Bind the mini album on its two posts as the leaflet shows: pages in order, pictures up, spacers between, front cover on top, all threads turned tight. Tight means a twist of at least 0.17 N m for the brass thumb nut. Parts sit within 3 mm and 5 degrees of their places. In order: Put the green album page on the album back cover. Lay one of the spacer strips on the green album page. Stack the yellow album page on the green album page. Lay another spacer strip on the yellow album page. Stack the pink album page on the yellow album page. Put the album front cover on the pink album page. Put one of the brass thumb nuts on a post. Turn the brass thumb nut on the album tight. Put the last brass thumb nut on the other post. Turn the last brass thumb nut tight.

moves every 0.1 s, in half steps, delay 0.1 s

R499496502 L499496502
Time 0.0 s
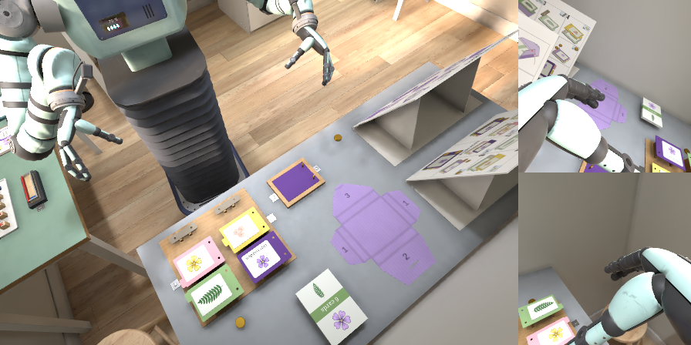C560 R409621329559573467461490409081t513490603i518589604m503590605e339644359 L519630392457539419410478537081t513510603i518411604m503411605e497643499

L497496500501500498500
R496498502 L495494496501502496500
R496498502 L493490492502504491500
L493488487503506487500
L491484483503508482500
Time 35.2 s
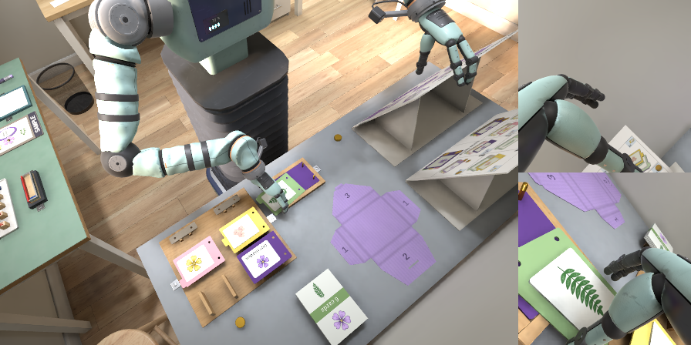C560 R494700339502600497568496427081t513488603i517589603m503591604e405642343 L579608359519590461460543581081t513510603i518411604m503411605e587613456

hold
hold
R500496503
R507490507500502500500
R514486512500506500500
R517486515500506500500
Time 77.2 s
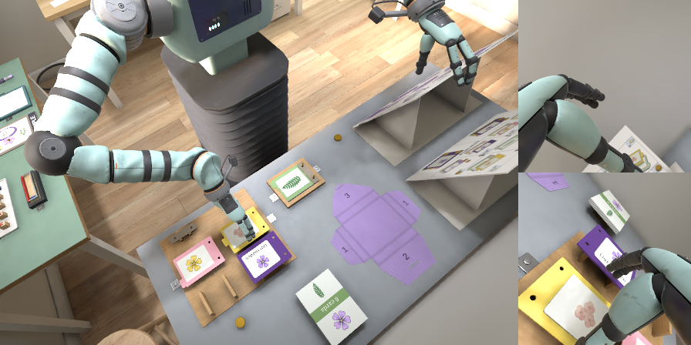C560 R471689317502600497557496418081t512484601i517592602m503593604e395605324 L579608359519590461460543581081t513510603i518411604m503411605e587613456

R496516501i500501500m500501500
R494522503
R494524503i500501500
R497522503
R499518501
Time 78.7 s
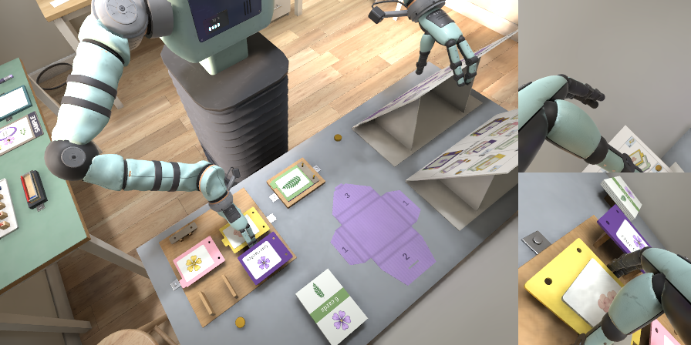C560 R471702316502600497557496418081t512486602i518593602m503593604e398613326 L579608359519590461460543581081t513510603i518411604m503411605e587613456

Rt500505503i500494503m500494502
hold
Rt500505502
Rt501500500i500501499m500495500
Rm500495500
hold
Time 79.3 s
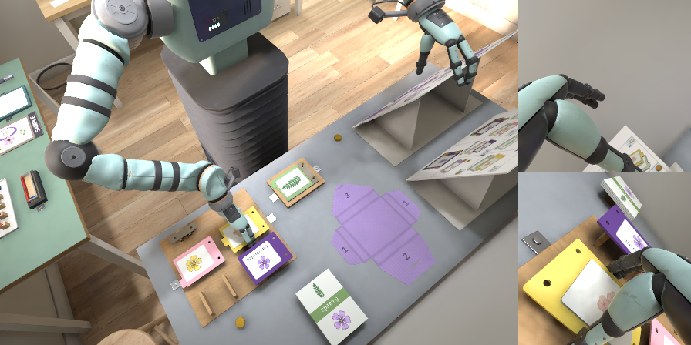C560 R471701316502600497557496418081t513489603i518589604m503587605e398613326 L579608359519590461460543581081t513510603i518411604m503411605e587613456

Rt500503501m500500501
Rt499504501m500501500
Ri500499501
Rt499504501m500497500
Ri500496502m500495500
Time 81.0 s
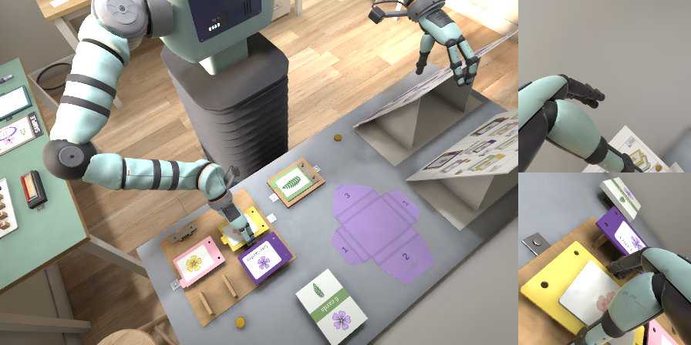C560 R471700317502600497557496418081t513489603i518589604m503585605e398613325 L579608359519590461460543581081t513510603i518411604m503411605e587613456

R498484504
R499486501
R499490501
hold
hold
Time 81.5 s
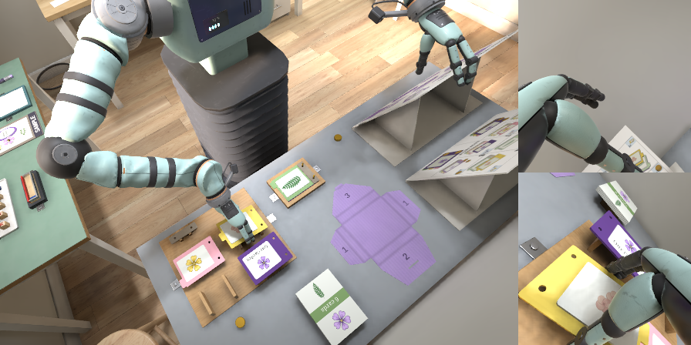C560 R471697317502600497557496418081t513489603i518589604m503584605e397611325 L579608359519590461460543581081t513510603i518411604m503411605e587613456

R500502503
R500508503t501505502
R499512501
R499512501
R499510501
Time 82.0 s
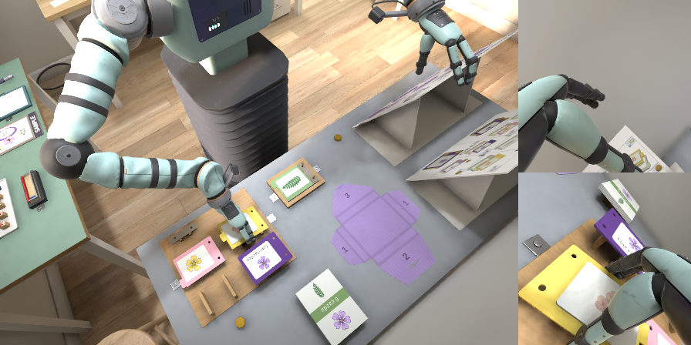C560 R471699317503600497557496418081t513489603i518589604m503584605e397612326 L579608359519590461460543581081t513510603i518411604m503411605e587613456

R499508501t500504501i500499500m500498500
R499504501t500502501m500499500
Rt499500500i500501500m500501500
Rt500499500i500502499m500502500
Ri500503499m500503500
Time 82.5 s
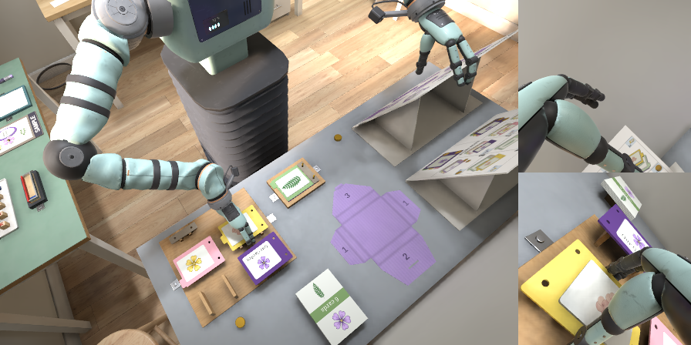C560 R471701317502600497557496418081t513487602i518589604m503585605e397614326 L579608359519590461460543581081t513510603i518411604m503411605e587613456

Rt500498499i500504498m500503500
Rt500495498i500507496m500506499
Rt500497498i500505497m500507498
Rt500500499i500503498m500505498
Ri500501499
Rt499503501
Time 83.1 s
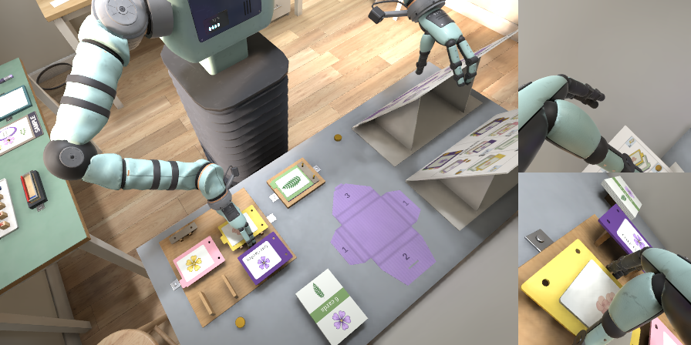C560 R471701317502600497557496418081t513483600i518592603m503593604e397614326 L579608359519590461460543581081t513510603i518411604m503411605e587613456

hold
hold
hold
R501498501
R501500501497502500500
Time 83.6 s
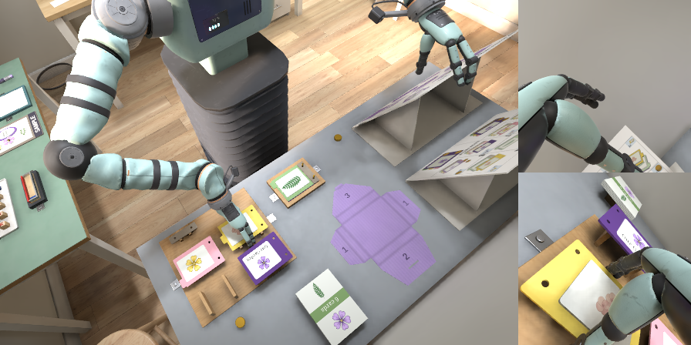C560 R471701317502600497557496418081t512486601i517590604m503594603e397614326 L579608359519590461460543581081t513510603i518411604m503411605e587613456

R501500504496502498500
R501500504
R501500504
hold
hold
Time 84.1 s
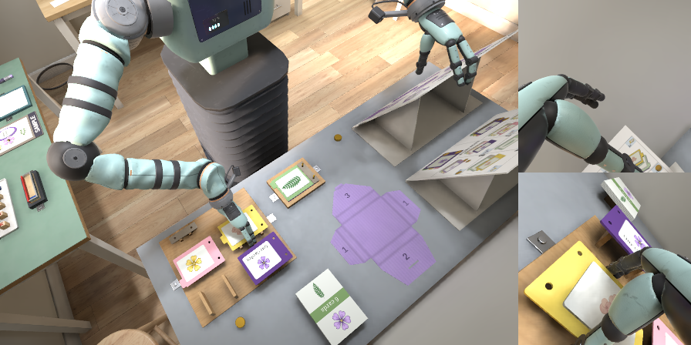C560 R471702317503600495557494418081t512486601i517590604m503594603e398615327 L579608359519590461460543581081t513510603i518411604m503411605e587613456

Rt500503501i500496501m500498501
Rt500505502i500494501m500495502
Ri500496501
Rt501500500i500501500m500496502
Rm500496501
Rm500494500
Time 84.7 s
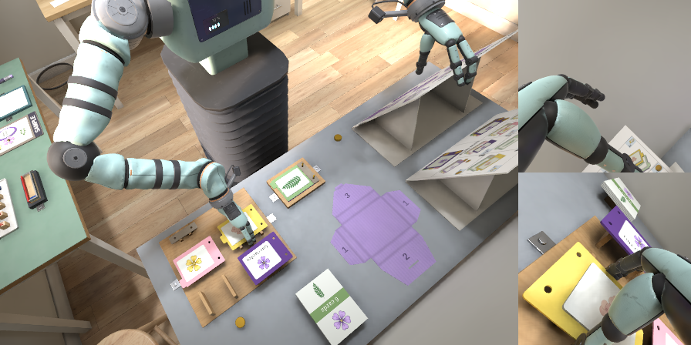C560 R472702317503600495557494418081t512486602i517586605m503589605e398615327 L579608359519590461460543581081t513510603i518411604m503411605e587613456

Rm500496500
Rm500496500
Rm500495500
hold
Rm500495500
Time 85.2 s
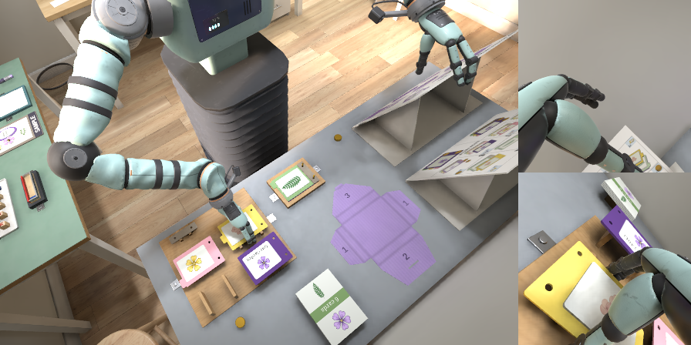C560 R471702317503600495557494418081t513486602i517588605m503581605e398615327 L579608359519590461460543581081t513510603i518411604m503411605e587613456

Rt500503501i500498501m500501500
Rt500504501m500501500
Ri500497501
Rm500498500
Rt499501501
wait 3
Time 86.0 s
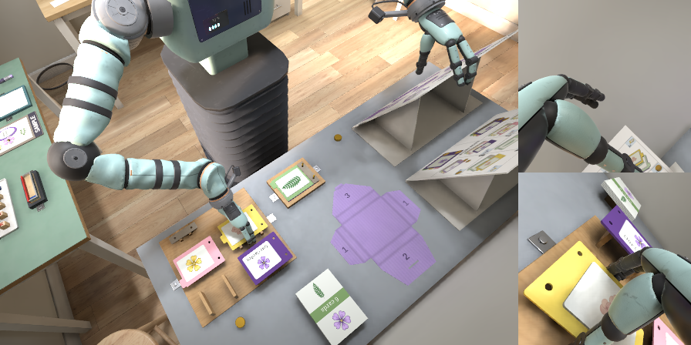C560 R471702317503600495557494418081t513486602i517587605m503581605e398615327 L579608359519590461460543581081t513510603i518411604m503411605e587613456

hold
R499496501
R499494501
R499490501
R499488501e503490494
R499484501
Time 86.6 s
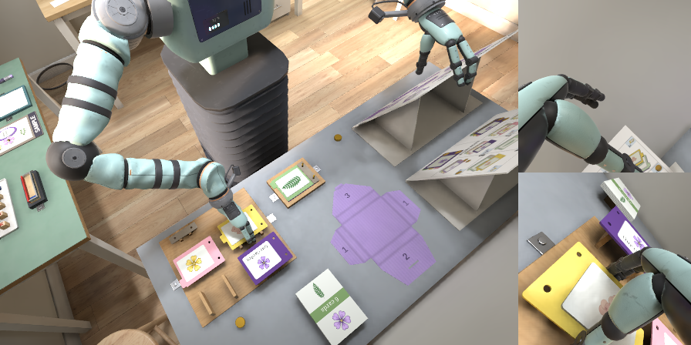C560 R471701318503600495557494418081t512485602i517587605m503581605e397615326 L579608359519590461460543581081t513510603i518411604m503411605e587613456

R501482501t501504501i500499500m500499500
R501482501
R500486503
R499490501
hold
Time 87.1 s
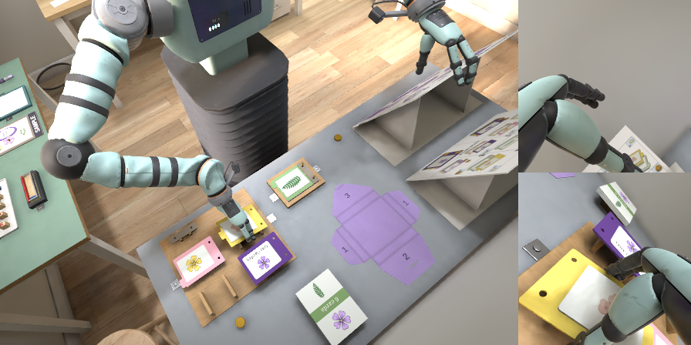C560 R472698318503600495557494418081t514487602i517586605m503581605e397612325 L579608359519590461460543581081t513510603i518411604m503411605e588613456

hold
hold
R503484506500500497500
R508470512503500494500
R518462519504498493500
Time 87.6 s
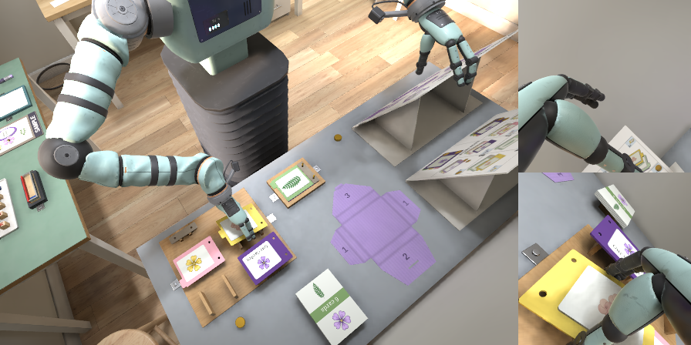C560 R472695318504600496556494418081t514487602i517586605m503581605e397611325 L579608359519590461460543581081t513510603i518411604m503411605e588613456

R530462529506498492500
R546474545509500489500t498502500e524508496
R558490558509500486500e538526500
R565500562509500486500e545540504
R568504565509500486500e549548508
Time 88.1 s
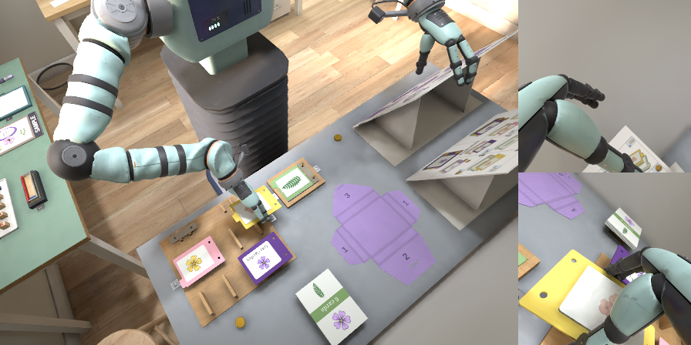C560 R484689329514599502556494418081t512487602i517586605m503581605e401612325 L579608359519590461460543581081t513510603i518411604m503411605e587613456

R568506563506500492500e555550511
R562508560502500496500t501502501e560548514
R554508554
R546506545501500499500
R533504535
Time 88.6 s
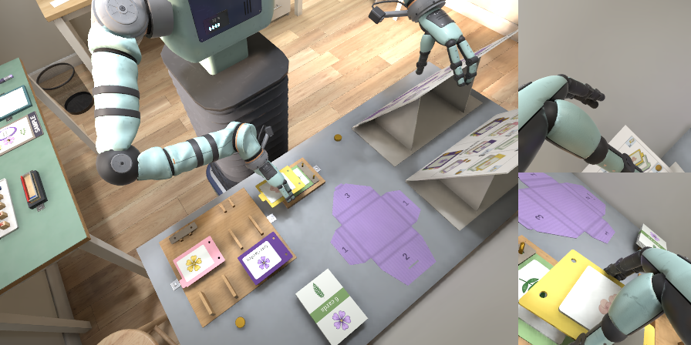C560 R501692345519598506556494417081t513487602i517586605m503581605e416625328 L579608359519590461460543581081t513510603i518411604m503411605e587613456

R522502523
R512500513
hold
hold
hold
hold
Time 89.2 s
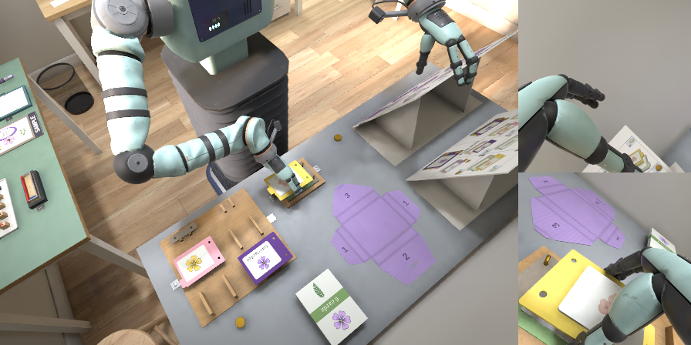C560 R506693350520598507556494417081t513487602i517586605m503581605e421630331 L579608359519590461460543581081t513510603i518411604m503411605e587613456

hold
R496496501
hold
R497498500
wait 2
R511498509e517500500
R522500518e530506505
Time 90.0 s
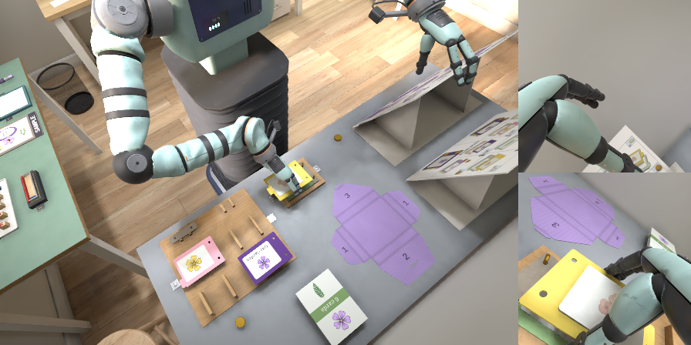C560 R506693350520598507556494417081t513487602i517586605m503581605e421630331 L579608359519590461460543581081t513510603i518411604m503411605e587613456

R526502522
R524504519
R514508512
R503512506
R499510501
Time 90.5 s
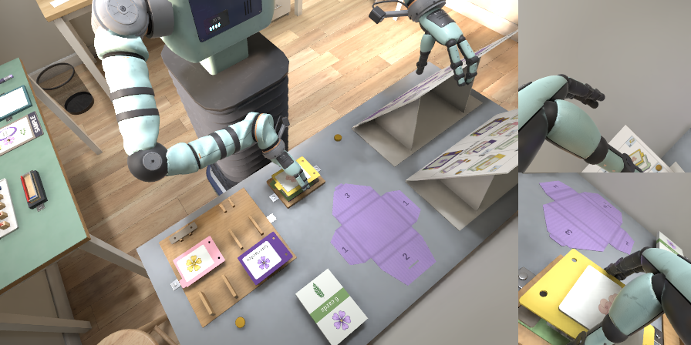C560 R512695354520598507556494417081t513487602i517586605m503581605e428633334 L579608359519590461460543581081t513510603i518411604m503411605e588613456

R497506500
R497508500
R499510501
R499510501
R497508500
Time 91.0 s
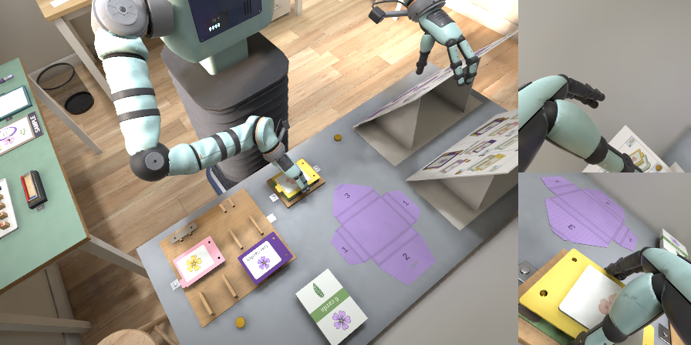C560 R512698354520598507556494417081t513487602i517586605m503581605e428634335 L579608359519590461460543581081t513510603i518411604m503411605e587613456

R497504500
hold
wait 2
Rt499501500
Rt500499500i500501500m500499500
Rt500499499m500501500
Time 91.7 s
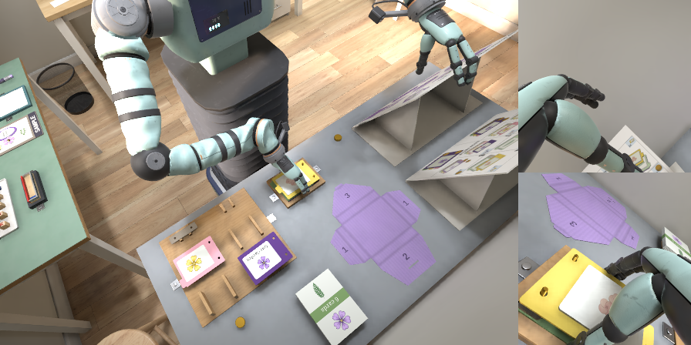C560 R512700354520598507556494417081t513487602i517586605m503581605e428635335 L579608359519590461460543581081t513510603i518411604m503411605e587613456

Rt500499499i500502499m500502500
Rt500499499i500502499m500503500
Rt500497498i500503498m500504500
Rt500495498i500506497m500510499
Rt500498499m500511497
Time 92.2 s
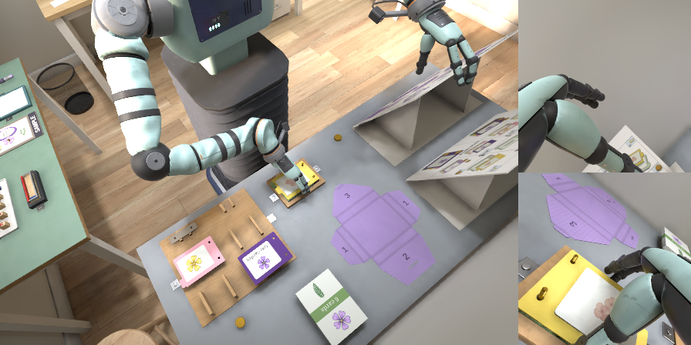C560 R512700354520598507556494417081t513485601i518589604m503584605e428635335 L579608359519590461460543581081t513510603i518411604m503411605e587613456

Rt500501500i500504498
Rt500502501i500502499
R499488501
R499472501e503486492
R492462497e496478484
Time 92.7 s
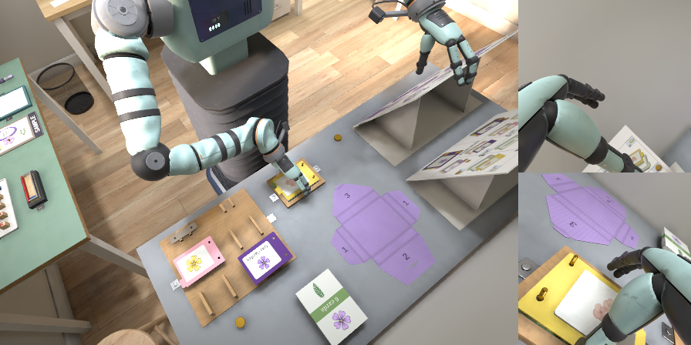C560 R512699354520598507556494417081t513484600i518594601m503595602e428635335 L579608359519590461460543581081t513510603i518411604m503411605e587613456

R479456492
R459456483501500499500t500505503i500496503m500495503
R436460473503498497500
R420468465504498496500i500497502m501500500e419452472
R412482460t500505502i500497501m500499500e413446478
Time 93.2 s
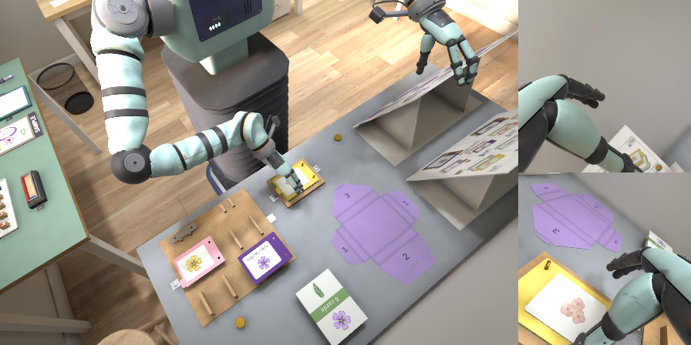C560 R503688350521597508556495418081t513487602i518592603m503592604e418627330 L579608359519590461460543581081t513510603i518411604m503411605e587613456

R408492458504500499500t500501501m500499501e407446489
R406496459506500497500m500498501e405446499
R406500459506500497500e409444506
R408500458504500499500e413440511
R406498459504500499500e420440518
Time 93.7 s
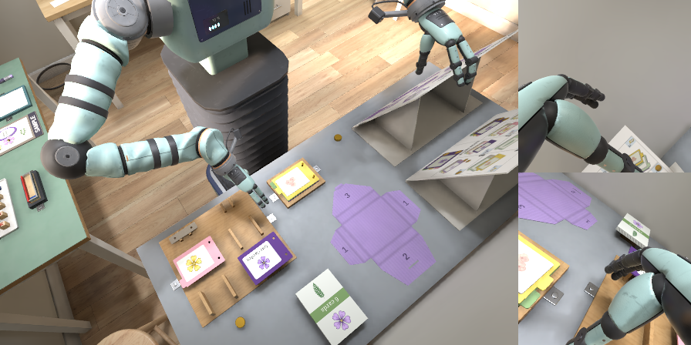C560 R479686338524596512557496418081t513490603i518589604m504590605e393613327 L579608359519590461460543581081t513510603i518411604m503411605e587613456

R406498459504500496500e426440524
R408498458504500496500
R408498458503500497500
R408498458504500499500
R408498458506500497500
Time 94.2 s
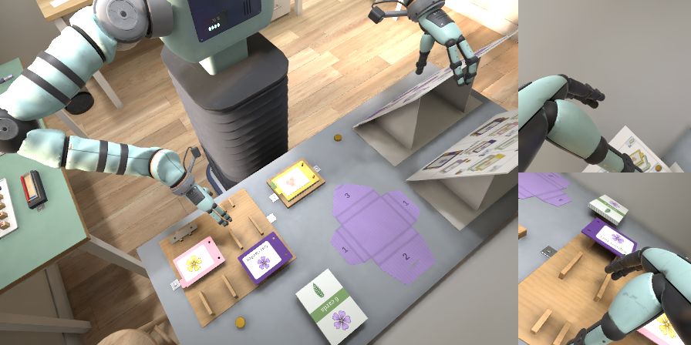C560 R453686327526595515557498418081t513489603i518589604m504590605e373597334 L579608359519590461460543581081t513510603i518411604m503411605e587613456

R413502461504500496500
R420508465503500497500
R431514471503500497500
R450518479
R469514488500500500500
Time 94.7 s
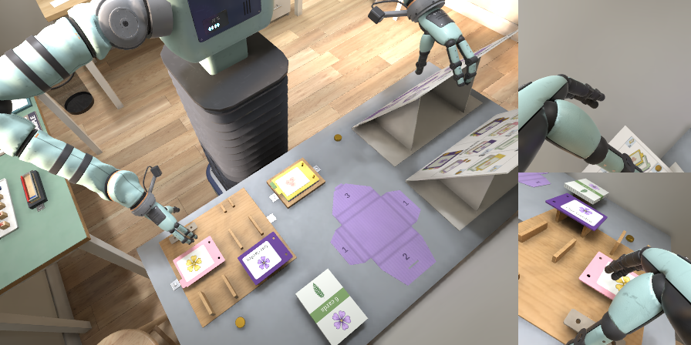C560 R431688316529594520557500418081t513489603i518589604m504590605e362591344 L579608359519590461460543581081t513510603i518411604m503411605e587613456

R489504497
R499498501500500500500
hold
hold
Rm500499500
Ri499500500m500487500
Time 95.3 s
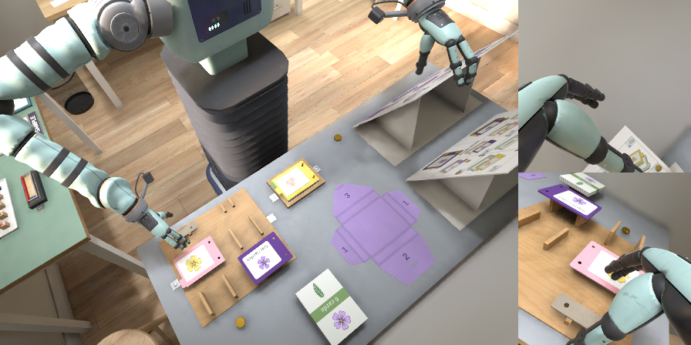C560 R427690314529594520557500418081t513489603i518589604m504590605e360593346 L579608359519590461460543581081t513510603i518411604m503411605e587613456

Ri497500500m500460488
Ri496500500m501452471
Ri496499500m502462460
Ri498499500m502482468
Ri499500500
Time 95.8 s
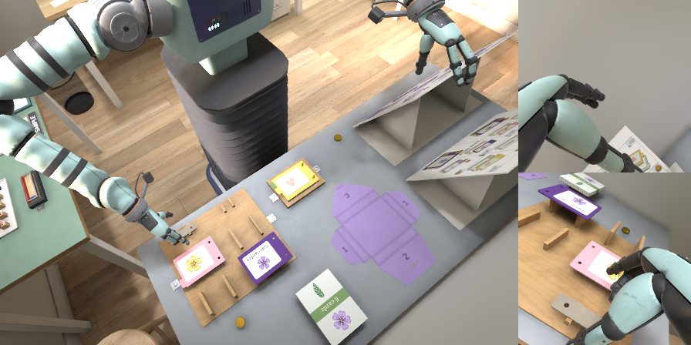C560 R427690314529594520557500418064t513489603i514589604m504542580e360593346 L579608359519590461460543581081t513510603i518411604m503411605e587613456

hold
Rm500500498
hold
R499498501t500509500i500494502
R500500503t500513496i500490499
R500502503t500516489i500489496
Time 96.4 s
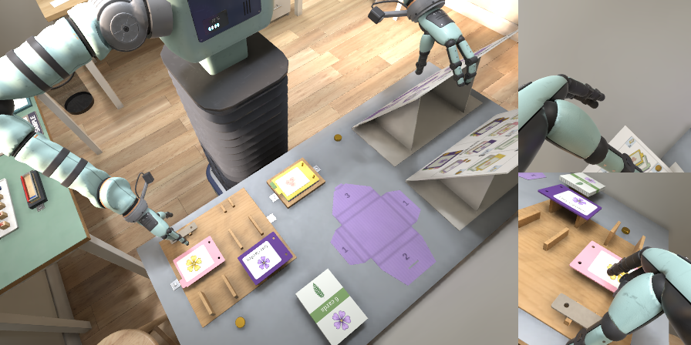C560 R427691314529594520557500418059t513491603i513588604m505537562e360594346 L579608359519590461460543581081t513510603i518411604m503411605e587613456

R500504503t500513487i500488489
R500506503t500511490i500489487
R500508503t500510495i500490491
R500510503t500504499i501491496
R499512501t500504500i500497499
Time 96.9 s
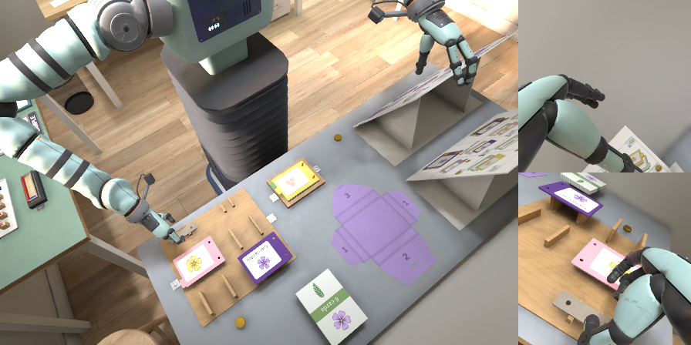C560 R427693314529594520557500418028t513512591i513568592m505537562e360596346 L579608359519590461460543581081t513510603i518411604m503411605e587613456

R499514501t500499500
R500514503t500503499i500498499m500500499
R500514503t500500499i500498500m499500500
R500514503i500498500m499500500
R500514503t500502500i500496499m500500499
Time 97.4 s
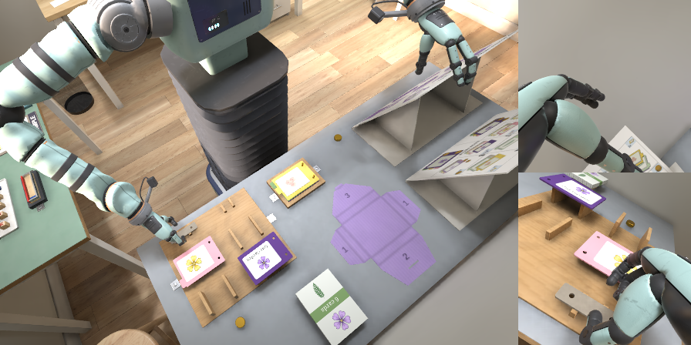C560 R427697314529594520557500418022t513516590i514563591m505537562e360600347 L579608359519590461460543581081t513510603i518411604m503411605e587613456

R499512501t500499501i500499500m501500500
R500512503t500502500i500497499m501500499
R500512503t501500500i500502500m500500501
R499508501t500501500i500501500
R499506501i500502501
